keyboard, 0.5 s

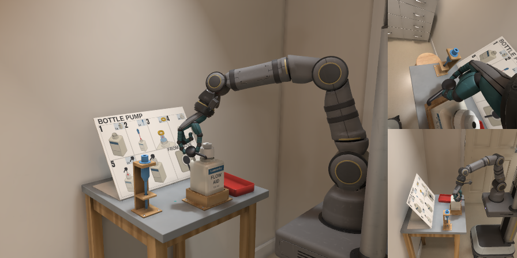R -10 268 1012, 12 97 -21, -97 16 19, 16, tips 12 20 104, 13 60 105, 6 37 53. Base. Camera 1263, 0 20 98, 100 0 0

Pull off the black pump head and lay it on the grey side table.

> a19 f119 s24 i21 q5 l10 x15 thumb 1 0 0
